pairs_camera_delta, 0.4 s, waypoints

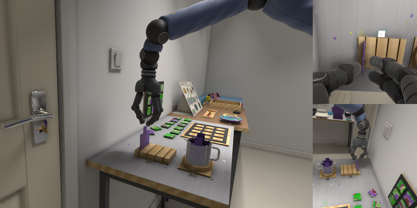R -42 67 776, -6 98 18, 91 13 -39, 14, tips 0 -19 177, 15 18 178, -15 18 178. Camera 359, 6 -98 -18

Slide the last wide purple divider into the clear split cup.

position x=-3 y=+23 z=+6 rotation rx=+0.1 ry=+0.1 rz=+0.2 grip=-1 thumb thumb_x=+0 thumb_y=+0 thumb_z=+0 index index_x=+0 index_y=-1 index_z=-1 middle middle_x=+0 middle_y=+0 middle_z=+0
